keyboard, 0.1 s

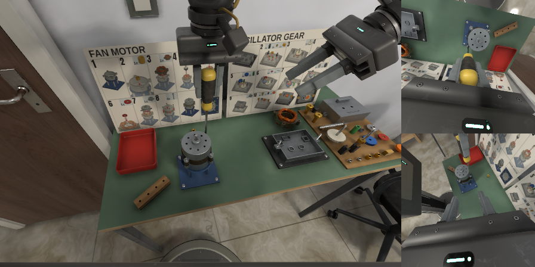R 195 192 298, -71 71 0, 1 0 100, 46. L 14 224 311, 0 100 0, -99 0 -15, 29. Base. Head 0 50. Camera 508, 0 77 64, 100 0 0

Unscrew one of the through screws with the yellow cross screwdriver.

L> x29
